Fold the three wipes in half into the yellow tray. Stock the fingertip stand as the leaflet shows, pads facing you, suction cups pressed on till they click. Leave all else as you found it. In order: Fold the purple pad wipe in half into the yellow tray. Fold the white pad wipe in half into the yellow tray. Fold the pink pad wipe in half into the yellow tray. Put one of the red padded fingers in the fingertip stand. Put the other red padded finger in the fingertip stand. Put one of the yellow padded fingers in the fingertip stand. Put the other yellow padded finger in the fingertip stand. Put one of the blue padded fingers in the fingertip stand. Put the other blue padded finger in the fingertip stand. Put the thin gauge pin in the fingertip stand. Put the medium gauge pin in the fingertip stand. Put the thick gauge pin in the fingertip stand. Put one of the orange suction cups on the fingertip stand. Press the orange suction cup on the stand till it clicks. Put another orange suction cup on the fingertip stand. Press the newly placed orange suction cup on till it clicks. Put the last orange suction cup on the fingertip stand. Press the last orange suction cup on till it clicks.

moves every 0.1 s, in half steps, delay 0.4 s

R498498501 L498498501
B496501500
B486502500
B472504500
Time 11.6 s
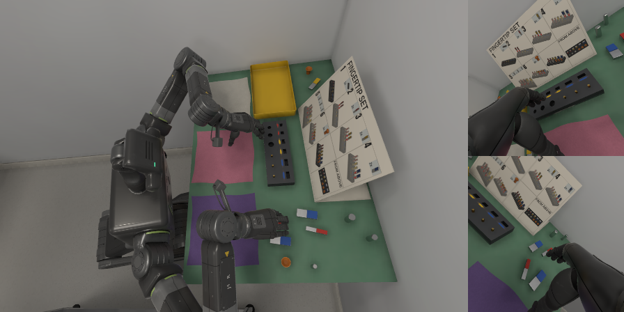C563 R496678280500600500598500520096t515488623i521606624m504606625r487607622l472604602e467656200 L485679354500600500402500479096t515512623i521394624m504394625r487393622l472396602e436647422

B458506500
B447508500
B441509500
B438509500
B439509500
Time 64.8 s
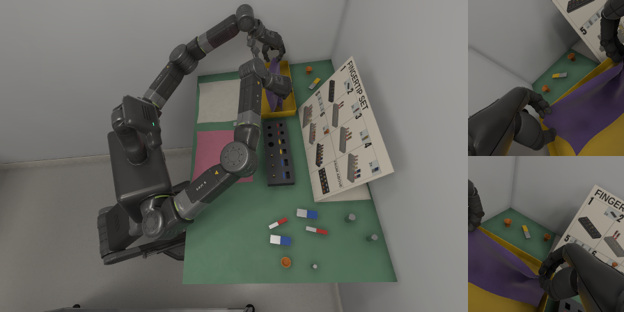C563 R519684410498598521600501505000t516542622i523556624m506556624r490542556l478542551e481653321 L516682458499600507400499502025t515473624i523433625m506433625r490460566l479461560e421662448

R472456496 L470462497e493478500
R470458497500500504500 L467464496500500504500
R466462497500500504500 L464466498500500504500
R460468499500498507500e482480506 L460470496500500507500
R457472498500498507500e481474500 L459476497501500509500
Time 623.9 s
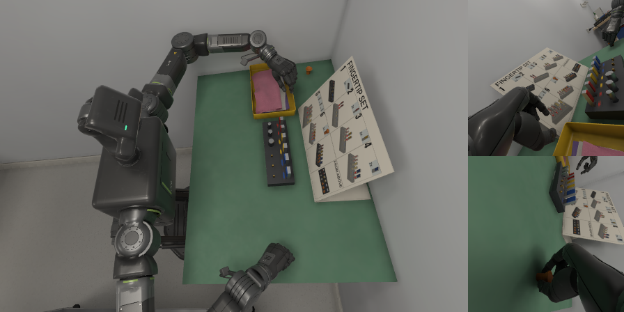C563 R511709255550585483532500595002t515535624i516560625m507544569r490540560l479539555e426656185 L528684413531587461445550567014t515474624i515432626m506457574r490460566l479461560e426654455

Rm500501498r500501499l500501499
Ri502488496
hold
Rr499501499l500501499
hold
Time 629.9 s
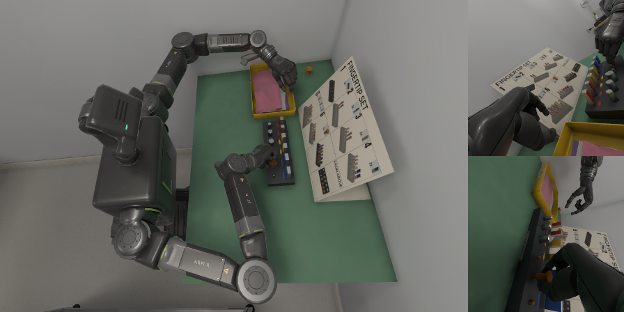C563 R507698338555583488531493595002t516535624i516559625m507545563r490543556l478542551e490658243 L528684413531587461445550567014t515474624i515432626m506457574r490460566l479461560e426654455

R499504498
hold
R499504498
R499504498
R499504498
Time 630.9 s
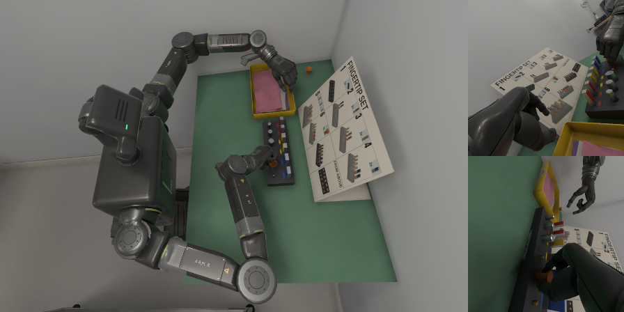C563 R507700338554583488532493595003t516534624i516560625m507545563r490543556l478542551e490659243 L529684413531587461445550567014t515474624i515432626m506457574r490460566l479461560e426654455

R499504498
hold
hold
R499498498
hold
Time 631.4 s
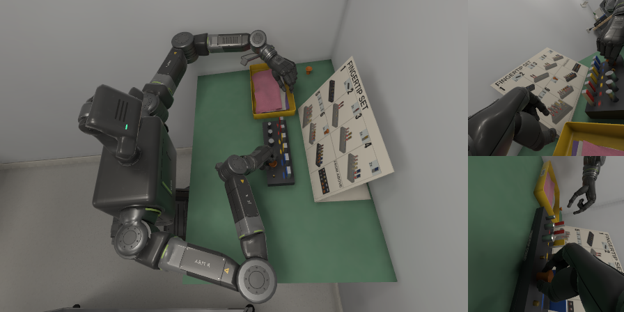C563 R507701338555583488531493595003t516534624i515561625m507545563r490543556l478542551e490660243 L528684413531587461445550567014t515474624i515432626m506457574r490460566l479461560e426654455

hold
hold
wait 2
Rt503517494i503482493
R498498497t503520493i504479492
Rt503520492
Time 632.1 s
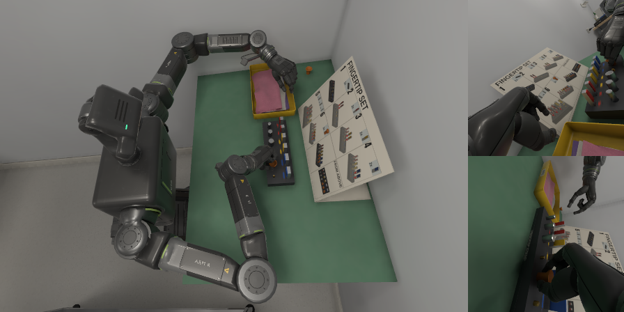C563 R507701338555583488532493595004t515534624i515561626m507545563r490543556l478542551e490660243 L528684413531587461445550567014t515474624i515432626m506457574r490460566l479461560e426654455

hold
Ri502479491
R497500499
hold
R498502497
R498502497t505520493
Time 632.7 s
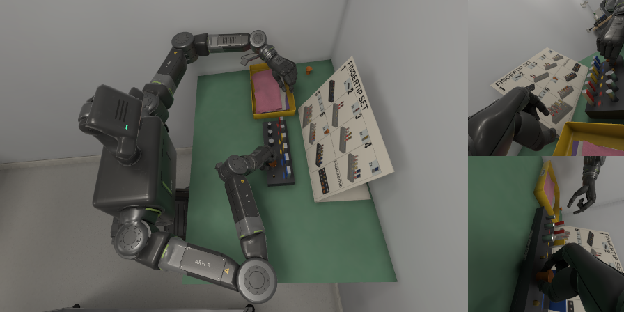C563 R507701338555583488532493595003t515535624i518561626m507545563r490543556l478542551e490660243 L528684413531587461445550567014t515474624i515432626m506457574r490460566l479461560e426654455

hold
hold
R498502497
R498504497t506520493i502480492
hold
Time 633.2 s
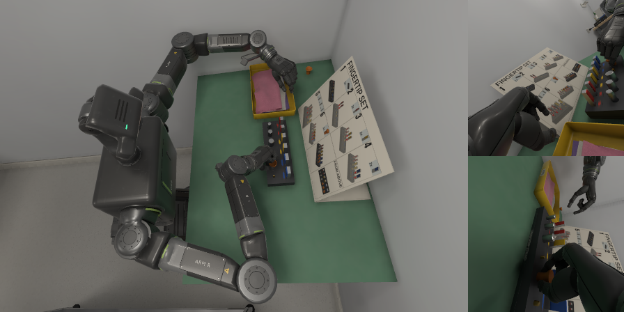C563 R507701338555583488531492595003t514534624i517560625m507545563r490543556l478542551e490660243 L528684413531587461445550567014t515474624i515432626m506457574r490460566l479461560e426654455

hold
R498506497
hold
hold
R498508497t507520493
hold
hold
R498510497
hold
R498510497
R498510497
hold
R498512497t508520492
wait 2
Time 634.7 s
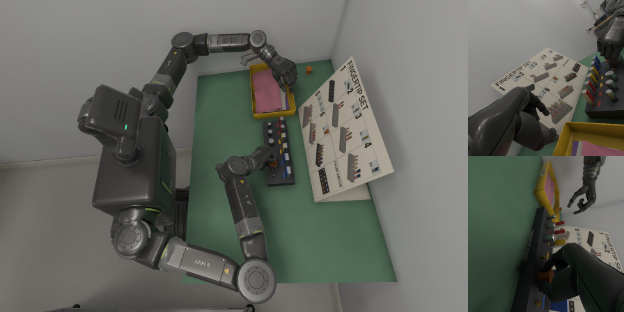C563 R507701338555583489531492595003t515534624i518560625m507545563r490543556l478542551e490660242 L528684413531587461445550567014t515474624i515432626m506457574r490460566l479461560e426654455

Rt509526489i503475488
Rt510532485i505469484
hold
Rt511533484
hold
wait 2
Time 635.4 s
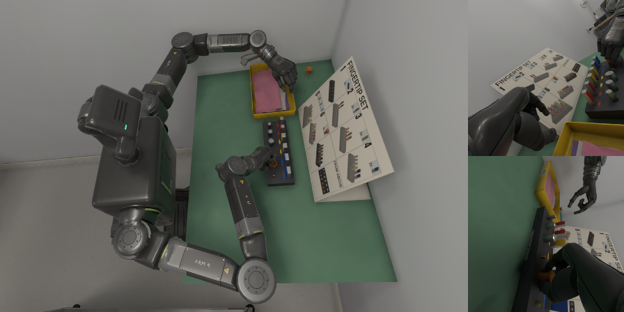C563 R507702338555583489531492595002t514535624i516560625m507545563r490543556l478542551e490661243 L528684413531587461445550567014t515474624i515432626m506457574r490460566l479461560e426654455

R500512496
hold
R500514496
hold
hold
R501516497
hold
R500518496t505532485i507468484
hold
hold
R501518495
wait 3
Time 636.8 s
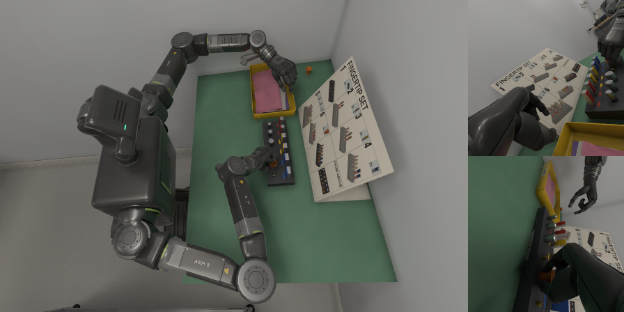C563 R507702338556582489531492595002t511535623i516560625m507545563r490543556l478542551e490661242 L528684413532587461445550567014t515474624i515432626m506457574r490460566l479461560e426654455

R501520495
hold
hold
R501516495t508529487i506471486
R502514496t507525490i505475489
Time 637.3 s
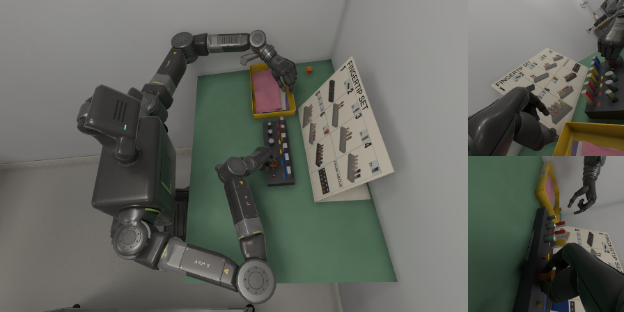C563 R507702338556582489531491595002t511536623i516560625m507545563r490543556l478542551e490661242 L528684413532587461445550567014t515474624i515432626m506457574r490460566l479461560e426654455

R502510496t506521492i504478491
R501508495t506519493i503481492
R501504495t506518494i503483493
R501502495t506516495i503484494
Ri503484495
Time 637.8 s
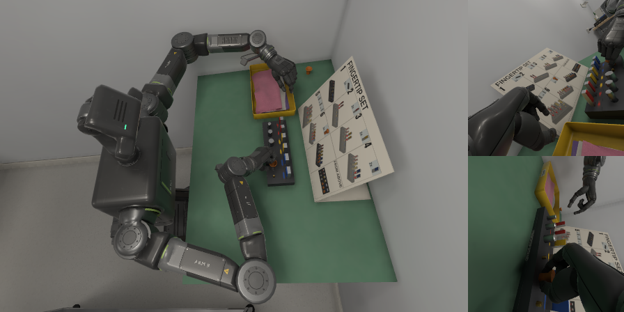C563 R507702338556582489531491595002t511535623i516560625m507545563r490543556l478542551e490661242 L528684413532587461445550567014t515474624i515432626m506457574r490460566l479461560e426654455

R501500497498502501500t505515495i503485495
hold
R501500497t504514496i502485495
Ri501486495
R500500496
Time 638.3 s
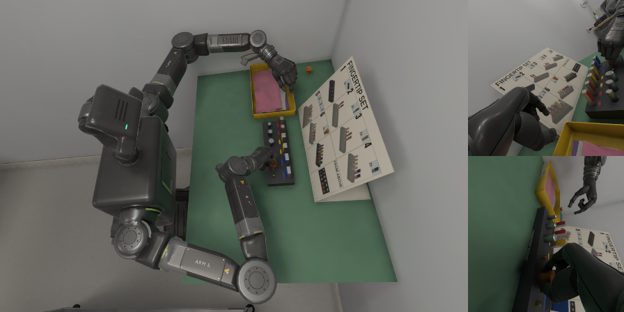C563 R507702338555583489531492595003t512535624i516560625m507545563r490543556l478542551e490661242 L528684413531587461445550567014t515474624i515432626m506457574r490460566l479461560e426654455

R500498496
hold
hold
R501498497t502513496
hold
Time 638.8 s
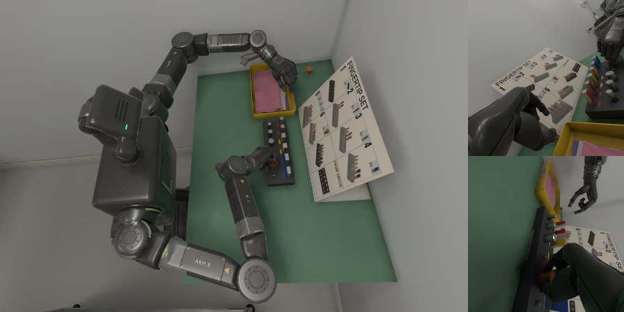C563 R507702338554583488532493595003t512535624i516561625m507545563r490543556l478542551e490661243 L528684413532587461445550567014t515474624i515432626m506457574r490460566l479461560e426654455

hold
hold
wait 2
R498498497t501513496
R498496497
hold
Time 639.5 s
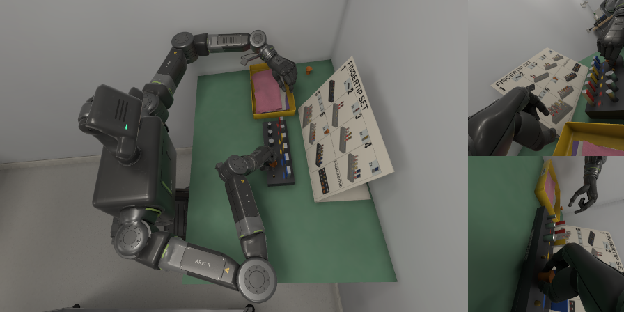C563 R507701338554583488532493594003t513534624i516561625m507545563r490543556l478542551e490660243 L528684413532587461445550567014t515474624i515432626m506457574r490460566l479461560e426654455

hold
R500496496
R500494496t500513496
hold
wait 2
R500494496
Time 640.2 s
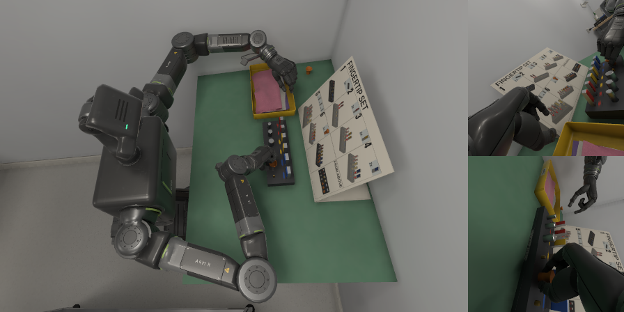C563 R507701338554583488532493594003t512535624i516561625m507545563r490543556l478542551e490660243 L528684413531587461445550567014t515474624i515432626m506457574r490460566l479461560e426654455

hold
hold
hold
hold
hold
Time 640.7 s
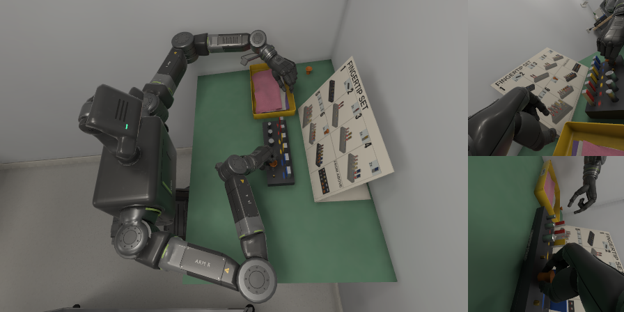C563 R507701338554583488532493595003t512535624i515561625m507545563r490543556l478542551e490660243 L528684413531587461445550567014t515474624i515432626m506457574r490460566l479461560e426654455

R498498497
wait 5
R499496498
R499494498
R499492498
R499490498
R499488498
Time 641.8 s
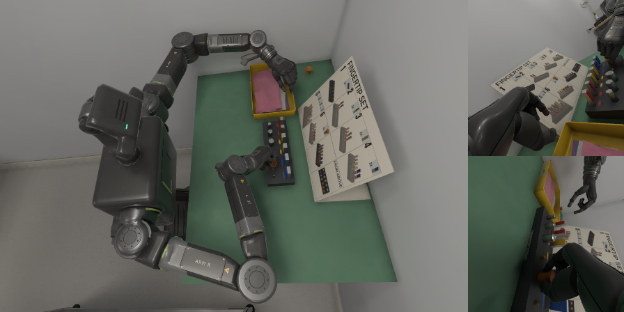C563 R507701338554583488532493594003t511535624i515561625m507545563r490543556l478542551e490660243 L528684413531587461445550567014t515474624i515432626m506457574r490460566l479461560e426654455

R499488498
R499488498
R499490498
hold
hold
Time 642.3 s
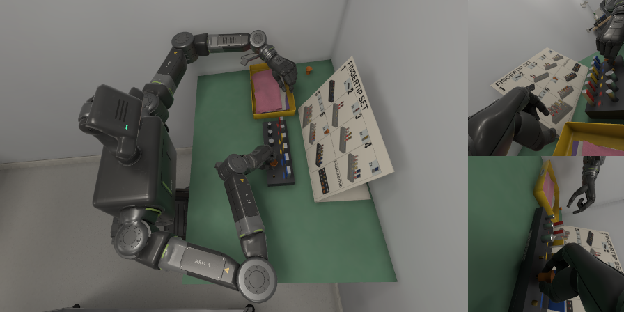C563 R507700338554583488532493594003t511535624i516561625m507545563r490543556l478542551e490660243 L528684413531587461445550567014t515474624i515432626m506457574r490460566l479461560e426654455

hold
R497498499503500501500
R496498498507500500500t503512496i502488496
R496498498510500501500t503511497i502489497
R496500498510500501500t503510497
R498500497508500502500i502490497
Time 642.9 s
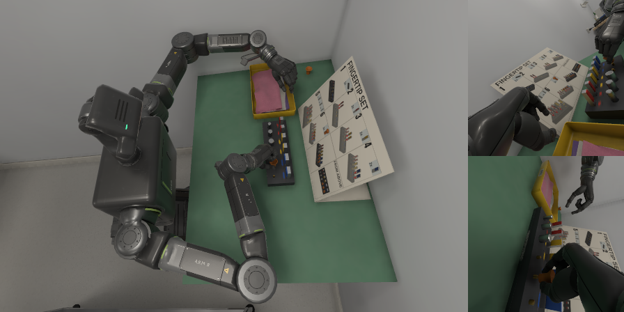C563 R507698338554583488532493594003t509535624i516560625m507545563r490543556l478542551e490659243 L528684413531587461445550567014t515474624i515432626m506457574r490460566l479461560e426654455

R496500498507500500500
R496498498507500500500
Ri501491497
R498498497504500500500
R499498498504500500500
